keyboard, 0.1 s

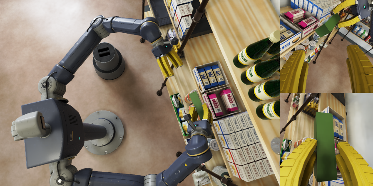R 300 833 116, 28 54 80, 76 -63 16, 38. L 176 801 304, 55 42 -72, -58 -43 -69, 79. Camera 992, 0 97 23, 100 0 0

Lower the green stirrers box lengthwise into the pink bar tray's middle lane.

R> d18 f2 w4 k2 e2 x13 L> d5 f2 s1 l4 x1
